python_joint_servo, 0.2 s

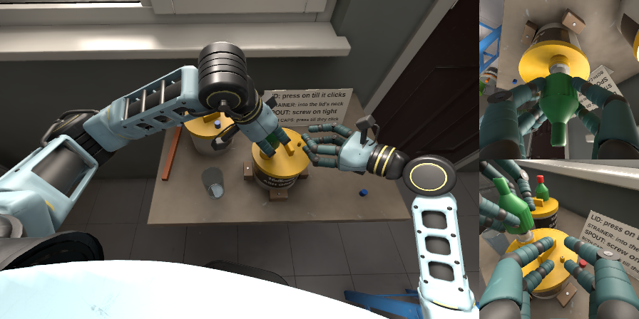R joints -3 24 -4 128 68 -65 52, 453 -86 175, 46 80 -38, 87 -50 0, 13, tips 19 -15 131, 19 14 131, -19 15 131, -19 -15 131. L joints 55 30 -55 126 -123 95 122, 422 13 198, 32 -34 -88, 72 70 0, 29, tips 20 22 129, 19 -24 130, -19 -24 130, -19 23 130. Torso joints 605. Base. Camera 120 14 580, 51 11 -85, 21 -98 0
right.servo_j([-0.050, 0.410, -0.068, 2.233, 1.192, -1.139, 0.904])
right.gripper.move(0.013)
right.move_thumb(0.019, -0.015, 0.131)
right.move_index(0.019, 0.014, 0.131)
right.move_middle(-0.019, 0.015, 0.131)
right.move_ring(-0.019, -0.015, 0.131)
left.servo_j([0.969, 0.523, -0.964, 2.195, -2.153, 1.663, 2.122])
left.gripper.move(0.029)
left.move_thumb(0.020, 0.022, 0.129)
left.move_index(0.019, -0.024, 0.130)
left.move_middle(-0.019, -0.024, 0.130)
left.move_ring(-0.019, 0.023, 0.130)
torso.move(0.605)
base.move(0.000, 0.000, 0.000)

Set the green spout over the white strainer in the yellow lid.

right.servo_j([-0.051, 0.410, -0.067, 2.232, 1.194, -1.139, 0.903])
right.move_thumb(0.019, -0.014, 0.130)
left.servo_j([0.962, 0.520, -0.973, 2.192, -2.172, 1.657, 2.135])
left.gripper.move(0.015)
left.move_thumb(0.018, 0.001, 0.121)
left.move_index(0.020, 0.014, 0.110)
left.move_middle(-0.018, 0.013, 0.111)
left.move_ring(-0.018, -0.014, 0.110)
